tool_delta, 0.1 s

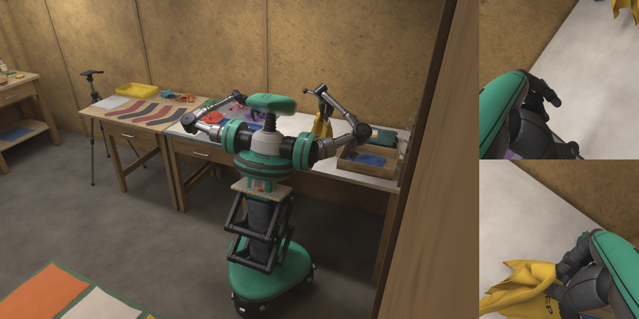R 452 919 1928, -1 100 -1, 58 1 81, 0, tips 14 36 124, 20 51 126, 4 52 125, -13 48 122, -28 49 109. L 71 963 2041, 15 99 8, -88 17 -45, 33, tips 15 -13 125, 15 -80 126, 6 -43 74, -10 -40 66, -22 -39 60. Base. Camera 1164, -3 53 85, 100 5 0

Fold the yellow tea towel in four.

R499500496500500499501t504533484i499482492m501491495r500500500l500501500 L500500500500500500501t500500500m500500500r500500500l501500500 B500500500
